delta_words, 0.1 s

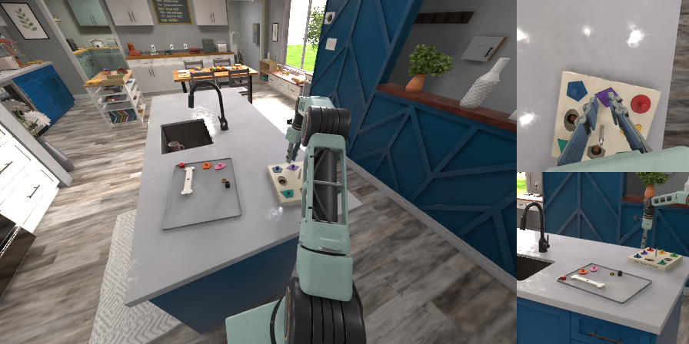R 172 530 725, -6 100 7, 78 0 62, 24. Base. Head -16 41. Camera 630, 0 65 76, 100 0 0

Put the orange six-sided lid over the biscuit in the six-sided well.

R left 46 up 19 away 4 tipaway 1 ccw 1 tipleft 1 open 6 B500500500
